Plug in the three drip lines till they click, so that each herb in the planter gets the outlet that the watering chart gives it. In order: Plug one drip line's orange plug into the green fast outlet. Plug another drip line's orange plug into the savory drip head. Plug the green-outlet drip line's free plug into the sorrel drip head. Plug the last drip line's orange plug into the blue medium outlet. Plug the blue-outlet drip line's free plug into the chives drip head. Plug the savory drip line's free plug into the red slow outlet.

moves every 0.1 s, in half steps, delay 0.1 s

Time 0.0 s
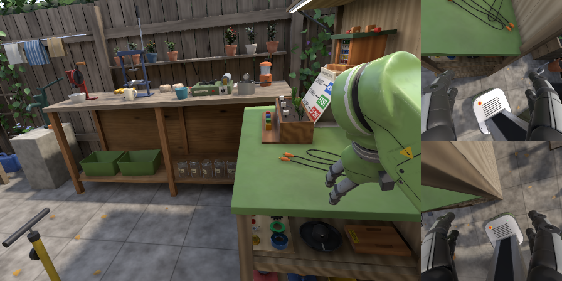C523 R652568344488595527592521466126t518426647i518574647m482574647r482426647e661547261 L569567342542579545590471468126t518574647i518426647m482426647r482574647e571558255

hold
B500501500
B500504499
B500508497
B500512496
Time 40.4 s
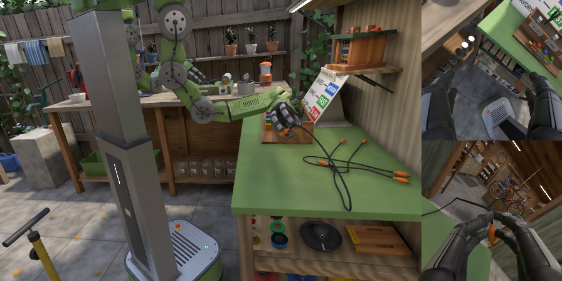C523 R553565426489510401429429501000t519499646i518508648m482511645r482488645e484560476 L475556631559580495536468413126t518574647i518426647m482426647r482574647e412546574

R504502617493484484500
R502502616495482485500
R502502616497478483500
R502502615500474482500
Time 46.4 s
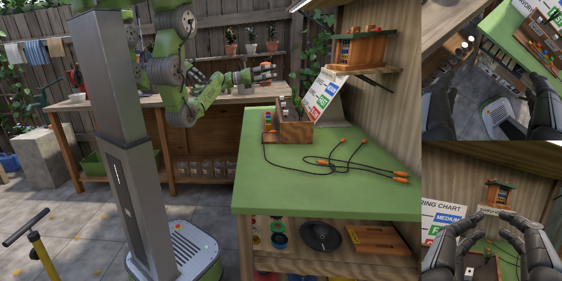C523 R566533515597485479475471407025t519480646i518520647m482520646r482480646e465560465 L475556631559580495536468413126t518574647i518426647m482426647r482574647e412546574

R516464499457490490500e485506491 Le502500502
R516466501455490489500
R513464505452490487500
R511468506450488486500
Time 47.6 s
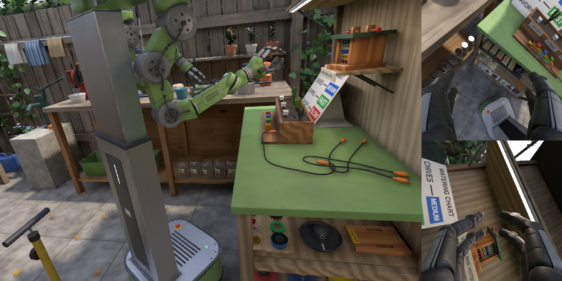C523 R571520525585466541469406485025t519480646i518520647m482520646r482480646e452558463 L475556631559580495536468413126t518574647i518426647m482426647r482574647e412546574

R495520517446480483500e496500522
R493522513449478482500e499498524
R492528509450478482500e505498525
R489534502450478484500e510500524
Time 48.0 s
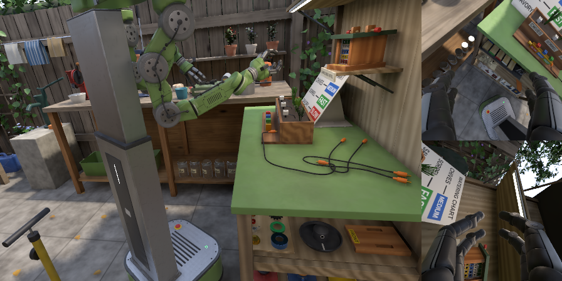C523 R569525529573476564457411516025t519480646i518520647m482520646r482480646e451558468 L475556631559580495536468413126t518574647i518426647m482426647r482574647e412545573

R487536493450478484500e514500523
R484540487452476483500e516498521
R481542480454476483500
R481544474454476483500
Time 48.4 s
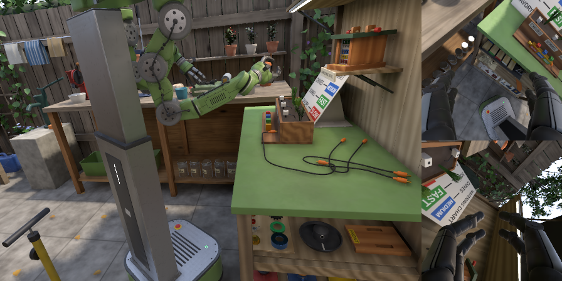C523 R565534527559493580442427536025t519480646i518520647m482520646r482480646e454557472 L475556631559580495536468413126t518574647i518426647m482426647r482574647e412545573

R478548467454478483500
R475548461456478483500
R472548454458478484500
R473548450458478484500
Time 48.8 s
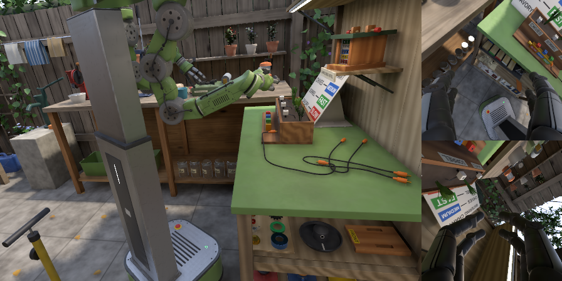C523 R560545519546514588427449546025t519480646i518520647m482520646r482480646e458558475 L475556631559580495536468413126t518574647i518426647m482426647r482574647e412545573

R474550446460480486500
R472548444460480486500
R473546442461482488500
R475544440465482489500
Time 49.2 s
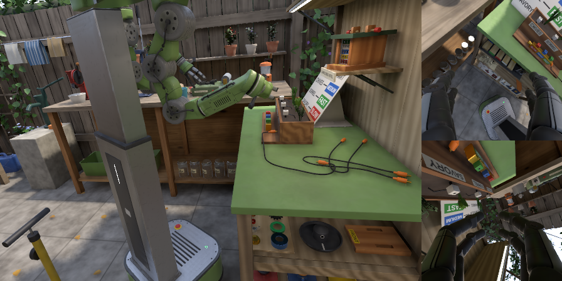C523 R554557507537535586416471547025t519480646i518520647m482520646r482480646e461558476 L475556631559580495536468413126t518574647i518426647m482426647r482574647e412545573

R475540440467484490500
R477536441469486492500
R478534445471486492500
R482530448475488493500
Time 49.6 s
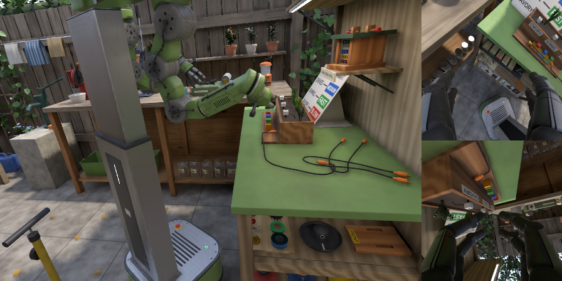C523 R549565495531551580410488542025t519480646i518520647m482520646r482480646e464557477 L475556631559580495536468413126t518574647i518426647m482426647r482574647e412545573

R482524454478490496500
R486520459480490496500
R486518465482492497500
R489514471486494497500
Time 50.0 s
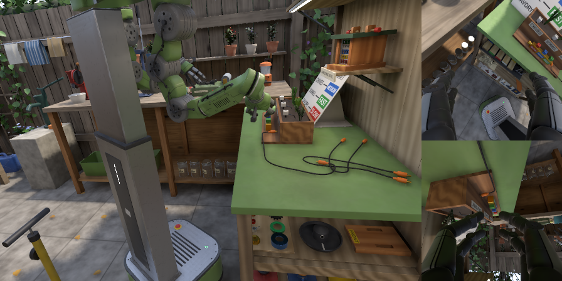C523 R545571485528561574407497537025t519480646i518520647m482520646r482480646e466557476 L475556631559580495536468413126t518574647i518426647m482426647r482574647e412545573

R492508478490496498500
R494504487494498499500
R497502493
R498500498
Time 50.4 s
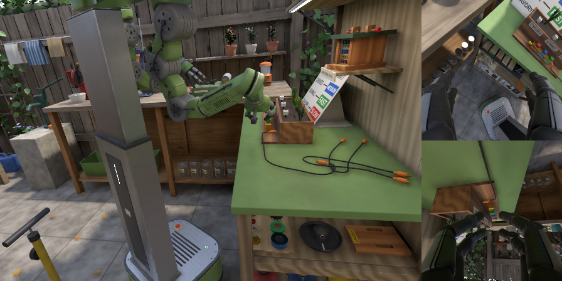C523 R544572482527564572406500535025t519480646i518520647m482520646r482480646e466556476 L475556631559580495536468413126t518574647i518426647m482426647r482574647e412545573

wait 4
R498500500
hold
hold
R498500500
R500510502500496500500
R503524507500492500500
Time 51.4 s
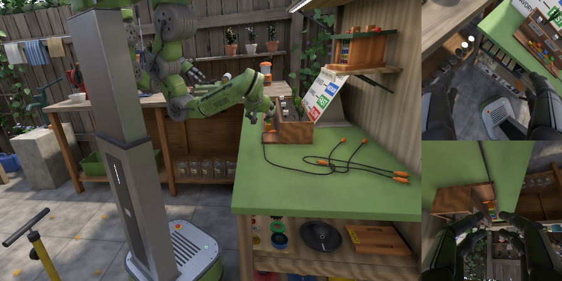C523 R544574483525564572406500533025t519480646i518520647m482520646r482480646e466557476 L475556631559580495536468413126t518574647i518426647m482426647r482574647e412545573

R508546514500486500500
R510564520500482500500
R514574523500480500500
R514576523500478498500
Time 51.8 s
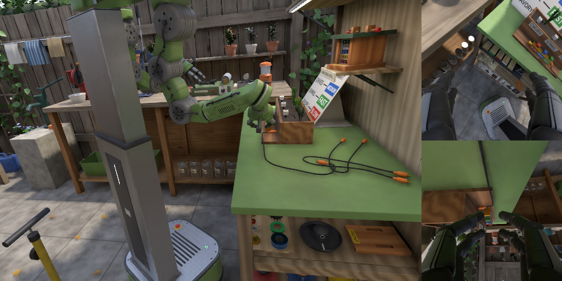C523 R547586487516564575402499522025t519480646i518520647m482520646r482480646e469560474 L475556631559580495536468413126t518574647i518426647m482426647r482574647e412545573

R510568520500482498500
R507558518498488500500
R502546511498494500500
R501534506
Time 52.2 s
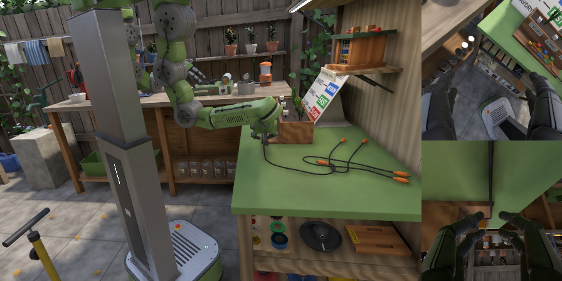C523 R548599491508564576401499511025t519480646i518520647m482520646r482480646e472562473 L475556631559580495536468413126t518574647i518426647m482426647r482574647e412545573

R499528506
R497524506
R497518504
R500512502
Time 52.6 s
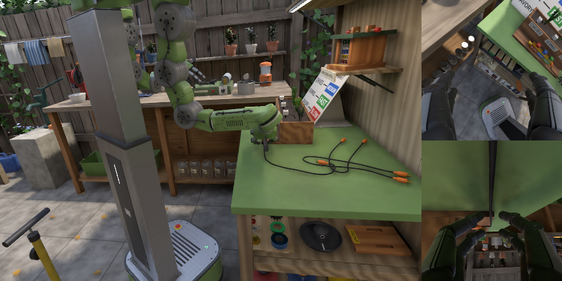C523 R548605493508564576401500511025t519480646i518520647m482520646r482480646e471563473 L475556631559580495536468413126t518574647i518426647m482426647r482574647e412545573

hold
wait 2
Rt500504500i500495500m500496500r500504500
hold
R498500498500498500500t500504500i500495500m500495500r500504500
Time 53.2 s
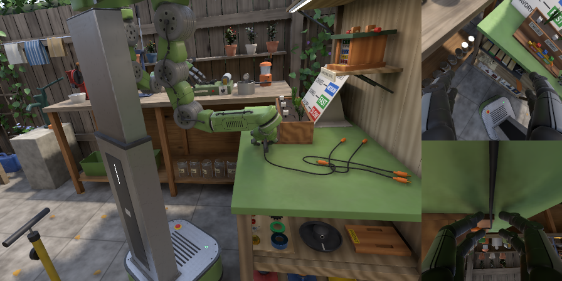C523 R549605493509564576401500511020t519482646i518518647m482518646r482481646e471563473 L475556631559580495536468413126t518574647i518426647m482426647r482574647e412545573

Rt500504500i500495500m500495500r500504500
Ri500495500m500495500r500504500
R498498500t500504500i500495500m500495500r500504500
Rt500504500i500495500m500495500r500504500
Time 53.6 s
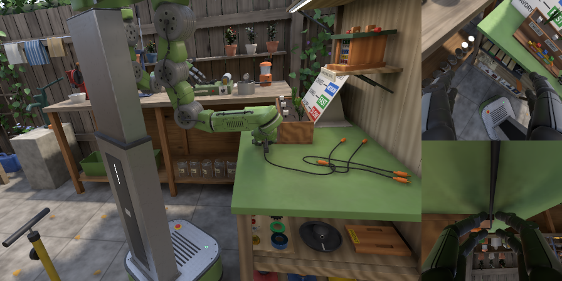C523 R549606493508564576401500511010t519486646i518512647m482513646r482486646e472563473 L475556631559580495536468413126t518574647i518426647m482426647r482574647e412545573

Rt500504500i500495500m500495500r500504500
Rt500504500i500495500m500495500r500504500
Rt500504500i500495500m500495500r500504500
Rt499505500i500494499m500495500r500504500
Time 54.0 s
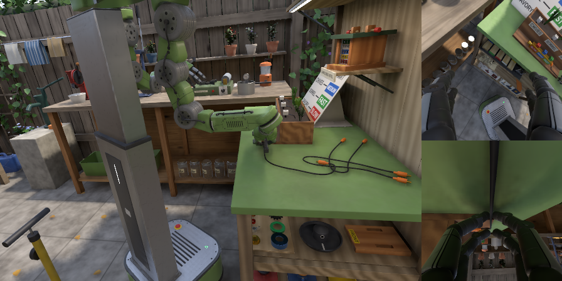C523 R548605493508564576401500511002t519490647i518508647m482507647r482491646e472563473 L475556631559580495536468413126t518574647i518426647m482426647r482574647e412545573

Rt499506500i500493499m500495500r500504500
Rt500502499i500497499m500494500r500505500
Rr500506499
Ri500496498r500507499
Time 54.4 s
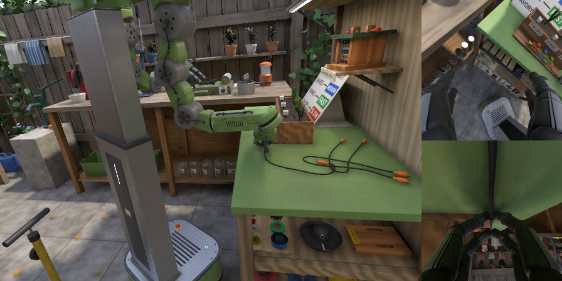C523 R548605493508564576401500511002t519490648i518508648m482505648r482492648e472563473 L475556631559580495536468413126t518574647i518426647m482426647r482574647e412545573

Rt500508497i500488495m500488494r500510495
Rt500520490i500472484m500471482r500527484
Rt500531482i500459470m500459468r500540470
Rt500533478i500455464m500456462r500543465
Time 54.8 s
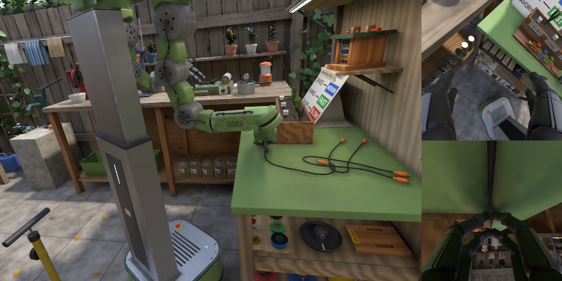C523 R548605493508564576401500511000t519492647i518507648m482503648r482494647e472563473 L475556631559580495536468413126t518574647i518426647m482426647r482574647e412545573

Rm500456463
hold
Rt500530480i500457466
Ri500459467
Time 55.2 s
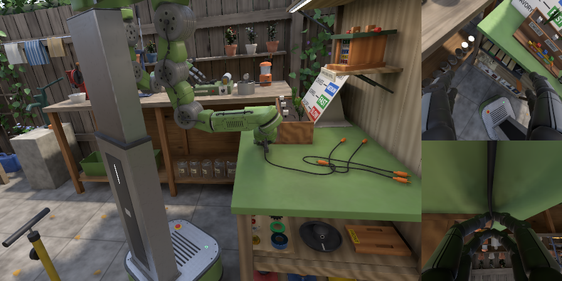C523 R548606493508564576401500511000t518495645i518504646m482503647r482494647e472563473 L475556631559580495536468413126t518574647i518426647m482426647r482574647e412545573

R499498496
R498498489
R498496481
R497494471
R499494461
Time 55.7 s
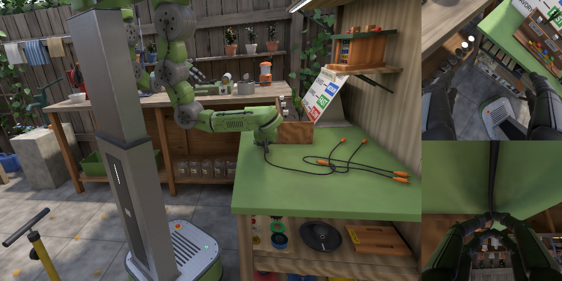C523 R548605489508564576401500511000t518495646i518504646m482503647r482494647e473563472 L475556631559580495536468413126t518574647i518426647m482426647r482574647e412545573

R501496453
R502496447
R505496442500498500500
R508498438
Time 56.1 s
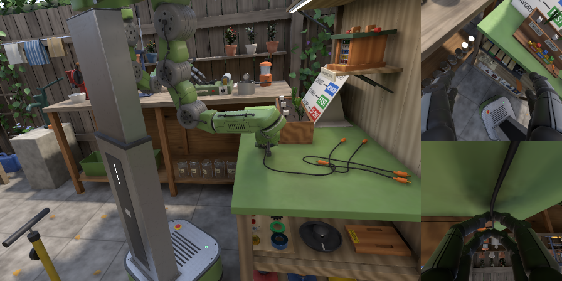C523 R549604480508564576401500511000t518495646i518504646m482503647r482494647e478562469 L475556631559580495536468413126t518574647i518426647m482426647r482574647e412545573

R508500438500498500500
R508500438
R508498438498498500500
R508498440498496500500
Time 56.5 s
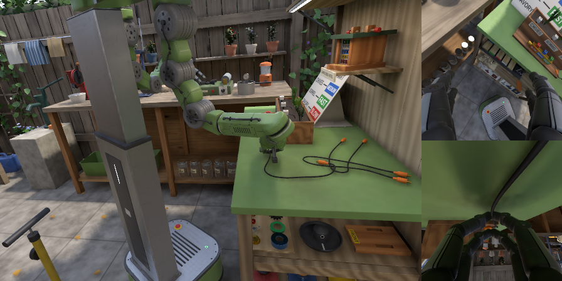C523 R551604466507564577400500509000t518495646i518504646m482503647r482494647e485560462 L475556631559580495536468413126t518574647i518426647m482426647r482574647e412545573

R506498440
R505500444e529476465 Le500502500
R504500450
R502500456
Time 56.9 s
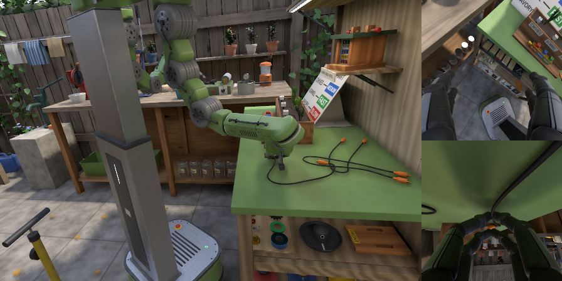C523 R553604454506564577400500508000t518495646i518504646m482503647r482494647e491555455 L475556631559580495536468413126t518574647i518426647m482426647r482574647e412545573

R502502460
R502500468
R500500478
R498500487
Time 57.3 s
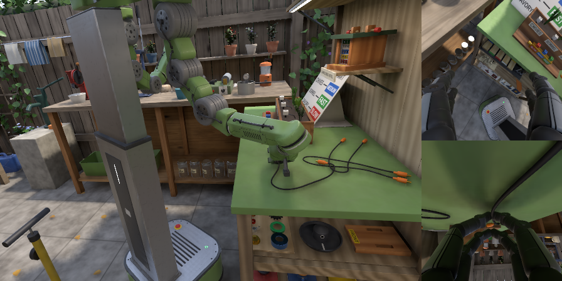C523 R554605446506564577400500508000t518495646i518504646m482503647r482494647e495553450 L475556631559580495536468413126t518574647i518426647m482426647r482574647e412545573

hold
hold
hold
hold
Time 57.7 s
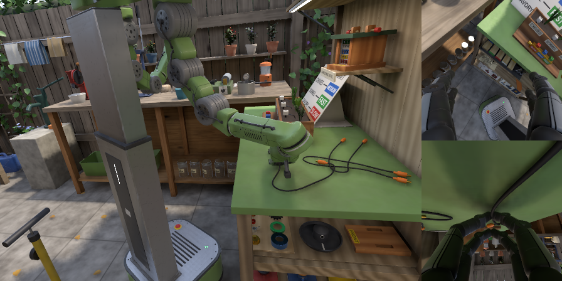C523 R554605445506564576400500508000t518495646i518504646m482503647r482494647e495553450 L475556631559580495536468413126t518574647i518426647m482426647r482574647e412545573

hold
Rt500529481r500542467
Rt500522486i500466476m500465473r500535475
Rt500505495i500489491m500489490r500512491
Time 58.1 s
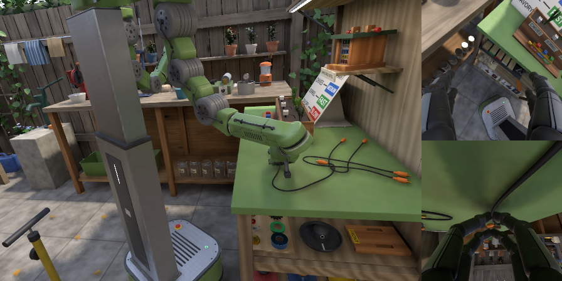C523 R554605445506564576400500508000t518494646i518504646m482503647r482494647e495553450 L475556631559580495536468413126t518574647i518426647m482426647r482574647e412545573

Rt500489500i500511499m500512498r500490499
Rt500486502i500516501m500516500r500486501
Rt500485503i500518503r500487502
Rt500493501i500510501
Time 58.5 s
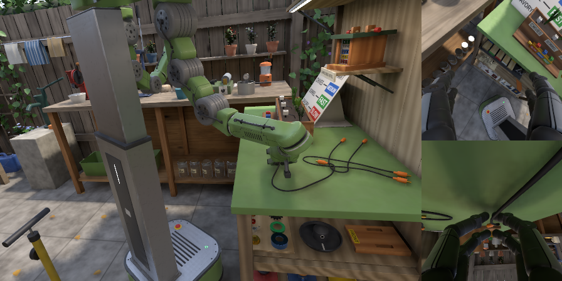C523 R554605445506564576400500508016t518483646i518515646m482514646r482485646e495553450 L475556631559580495536468413126t518574647i518426647m482426647r482574647e412545573

Rt500499500i500503500
R498496500
R498476508500504500500i500499500m500501500
R498448522498512500500
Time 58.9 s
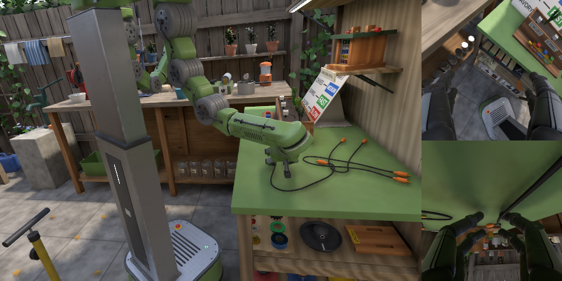C523 R554604445506564576400500508026t518479647i518521646m482519647r482480647e494553451 L475556631559580495536468413126t518574647i518426647m482426647r482574647e412545573

R501438549498526502500e451494554 Le500502500
R503442578498540502500e430510576
R505454599500548500500e411522589
R507468609502550498500
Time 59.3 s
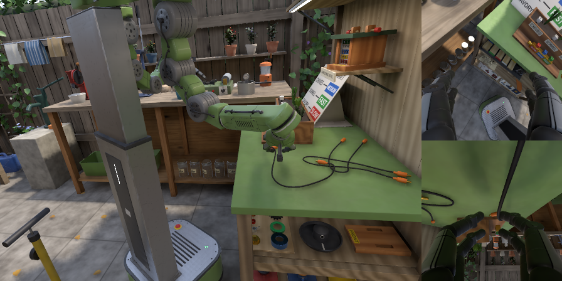C523 R555593458522567571405500530025t518480647i518520646m482520647r482480647e480555466 L475556631559580495536468413126t518574647i518426647m482426647r482574647e412545573

R506484603505546497500
R507502591505542497500
R504520562505530497500
R501532535503516496500
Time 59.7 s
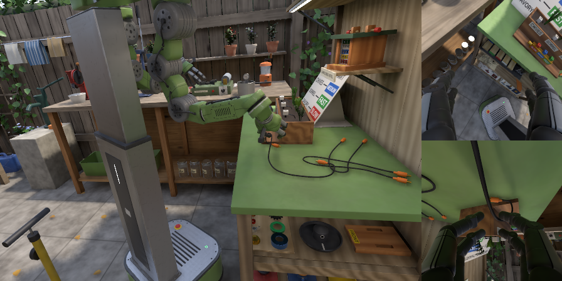C523 R557591479544566561419500559025t518480647i518520646m482520647r482480647e462557478 L475556631559580495536468413126t518574647i518426647m482426647r482574647e412545574

R501526515
R499512504
R500502498500502500500
hold
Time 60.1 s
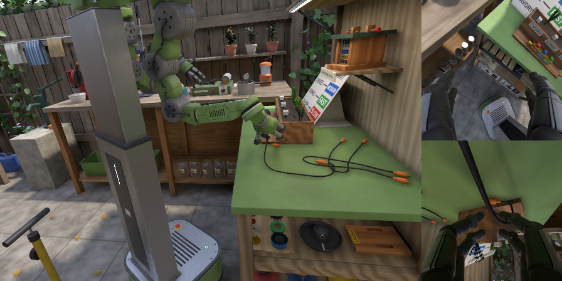C523 R558595481548565559422500563025t518480647i518520646m482520647r482480647e459557479 L475556631559580495536468413126t518574647i518426647m482426647r482574647e412545574

R498500500
Rt500502500i500499500m500498500r500502500
R498500498t500505500i500496500m500495500r500505500
R499500494t500505500m500495500r500505500
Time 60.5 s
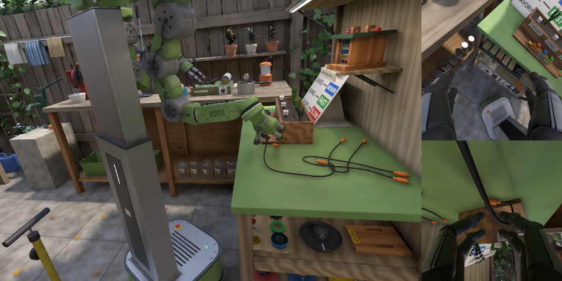C523 R558595482548565559422500563023t518481647i518520646m482519647r482481647e459557479 L475556631559580495536468413126t518574647i518426647m482426647r482574647e412545574

R500500488t500505500i500496500m500495500r500505500
R501500484t500505500i500496500m500495500r500505500
R502502480t500505500i500496500m500495500r500505500
R502504478500498498500t500505500i500496500m500495500r500506500
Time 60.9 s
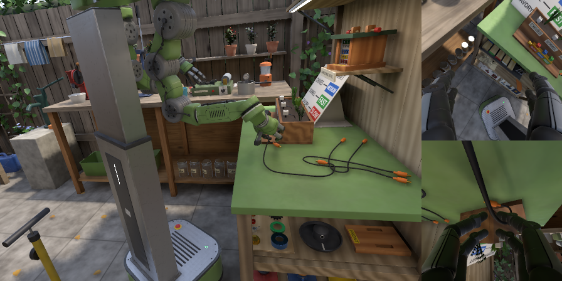C523 R558595479548565559422500563011t518488647i518515646m482513647r482487647e461558479 L475556631559580495536468413126t518574647i518426647m482426647r482574647e412545574

R504506470500492500500t500505500i500496500m500495500r500506500
R506506460500488500500t500505500i500496500m500495500r500506500
R507508452502484500500t500505500i500495500m500494500r500506500
R508512449500482500500t500505500i500495500m500494500r500506500
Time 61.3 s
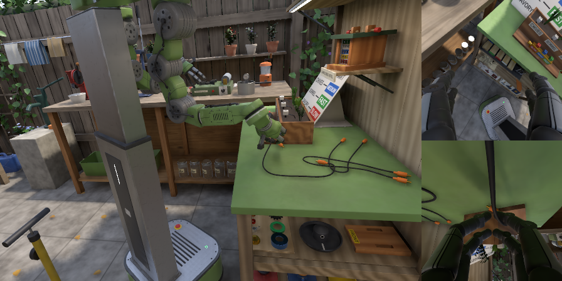C523 R559597471543564564417500556000t518495647i518510647m482507647r482494647e469558475 L475556631559580495536468413126t518574647i518426647m482426647r482574647e412545574

R509512445500480500500t500505500i500495500m500493499r500506499
R508512447500480500500i500494500
R508510447500482500500i500493499m500493498r500506498
R508510449500482502500i500491499
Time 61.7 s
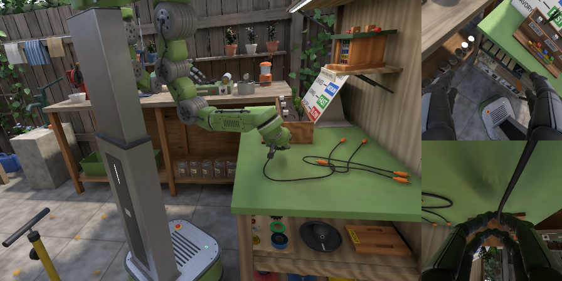C523 R561600460534563570410500544000t518496648i518509649m482506649r482494649e480557465 L475556631559580495536468413126t518574647i518426647m482426647r482574647e412545574

R505510452498486502500t500506497i500492496m500491496r500509496
R504512456498490500500t500516492i500479489m500478488r500523488
R504512460t500526484i500465476m500464476r500537475
R503512464t500534476i500455464m500454463r500546462
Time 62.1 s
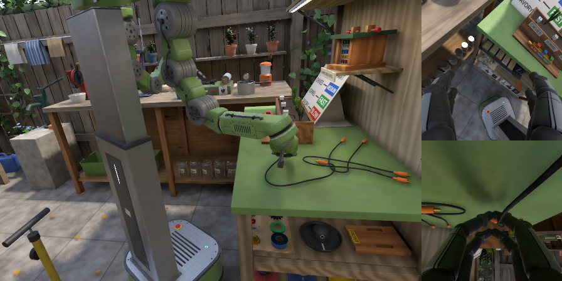C523 R562602451528563572407500536000t518497648i518507648m482505648r482495648e488555457 L475556631559580495536468413126t518574647i518426647m482426647r482574647e412545574

R503510466t500533476i500455464m500455463
R504510468m500455463
R503508474
R500506482
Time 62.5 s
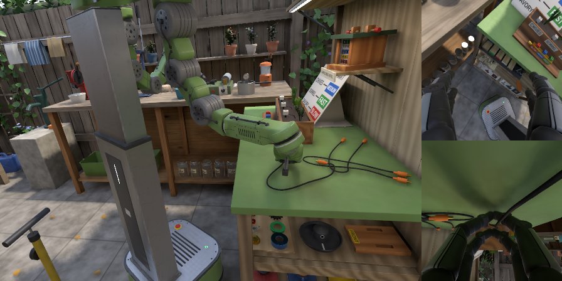C523 R564605444528564572407500536000t518499647i518507648m482504648r482495648e492554452 L475556631559580495536468413126t518574647i518426647m482426647r482574647e412545574

hold
R498498498
hold
hold
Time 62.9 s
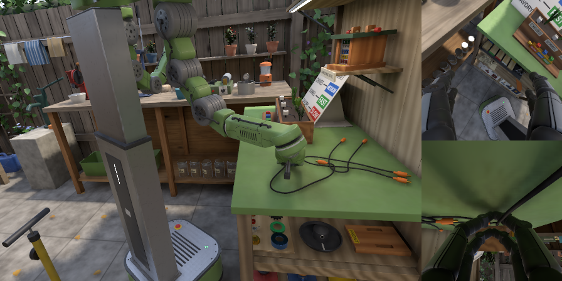C523 R564606443528564572407500537000t518499647i518507648m482504648r482495648e492554451 L475556631559580495536468413126t518574647i518426647m482426647r482574647e412545574

hold
hold
hold
hold
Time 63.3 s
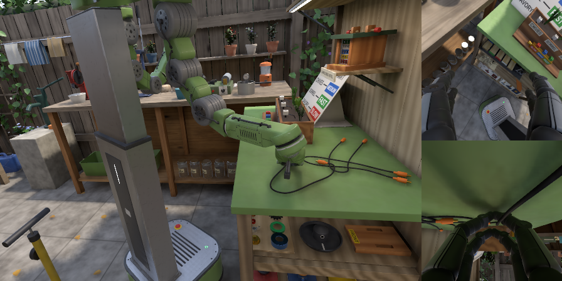C523 R564606443528564572407500537000t518499647i518507648m482504648r482495648e492554451 L475556631559580495536468413126t518574647i518426647m482426647r482574647e412545574

hold
hold
hold
hold
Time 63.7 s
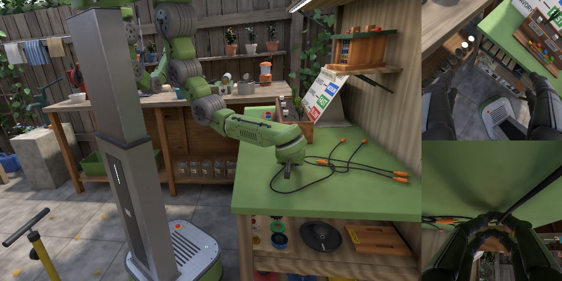C523 R564606443528564572407500537000t518499647i518507648m482504648r482495648e492554451 L475556631559580495536468413126t518574647i518426647m482426647r482574647e412545574

hold
hold
hold
hold
hold
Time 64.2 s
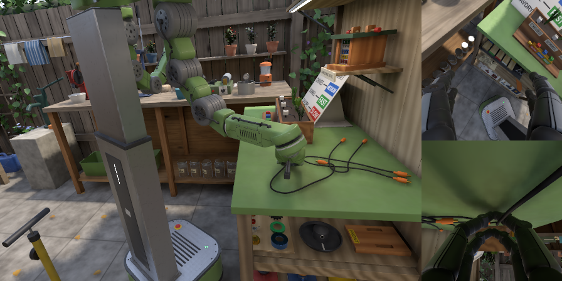C523 R564606443528564572407500537000t518499647i518507648m482504648r482495648e492554451 L475556631559580495536468413126t518574647i518426647m482426647r482574647e412545574

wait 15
Rt500529479i500458467m500458466r500543465
Rt500510491i500478484m500479484r500522484
R496498499t500483499i500511497m500513497r500487497
Rt500470500i500528499m500531499r500469499
Ri500529502
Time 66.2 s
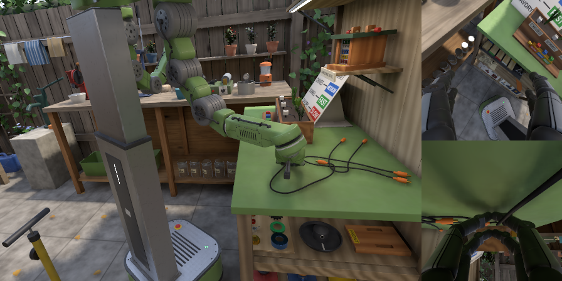C523 R564606443528564572407500537017t518483646i518516645m482515645r482485645e492554452 L475556631559580495536468413126t518574647i518426647m482426647r482574647e412545574

Rt500481500r500479501
Rt500492500
hold
hold
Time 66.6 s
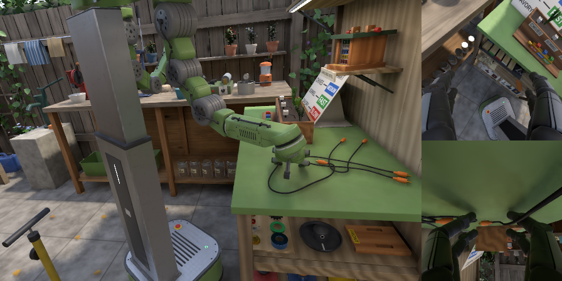C523 R564606443528564572407500537055t518464647i518535647m482535646r482465646e492554451 L475556631559580495536468413126t518574647i518426647m482426647r482574647e412545574

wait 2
R496500501
R493500503
R491498502
R491498502
